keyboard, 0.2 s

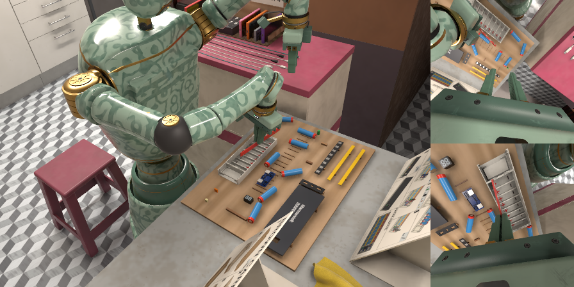R 72 741 848, -9 99 10, -64 -13 75, 2. L 177 552 942, 1 100 -1, 27 1 96, 29. Base. Camera 851, -5 66 75, 100 8 0

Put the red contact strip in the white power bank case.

R> d4 f26 w3 k4 q8 l4 x2
